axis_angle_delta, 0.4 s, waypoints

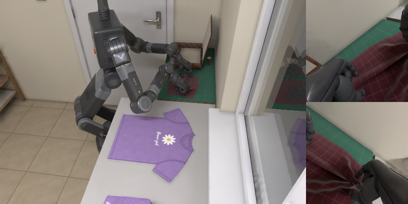R 395 -251 17, 2 6 -100, 87 -49 -1, 20, tips 16 23 124, 16 71 125, 6 44 74, -10 40 66, -21 39 59. L 487 -88 14, -3 -5 -100, -88 48 1, 25, tips 15 -19 124, 16 -74 124, 6 -44 74, -10 -40 66, -21 -39 60. Base. Camera -132 -1427 1102, 19 71 -67, 95 -30 -5

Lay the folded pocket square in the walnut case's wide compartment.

right position: 0.0 0.0 -0.6; rotation: -0.84 0.10 0.53 0.9; gripper: 2.4; thumb: -0.1 -0.4 0.1; index: -0.1 0.3 0.1; middle: 0.0 0.0 0.1; ring: 0.0 0.0 0.1; little: 0.0 0.0 -0.1
left position: -0.1 0.0 -0.3; rotation: -0.41 0.50 0.76 0.2; gripper: 3.2; thumb: 0.0 0.4 0.1; index: -0.1 -0.6 0.2; middle: 0.0 0.0 0.0; ring: 0.0 0.0 0.0; little: 0.0 0.0 0.1
base: 0.0 0.1 0.0
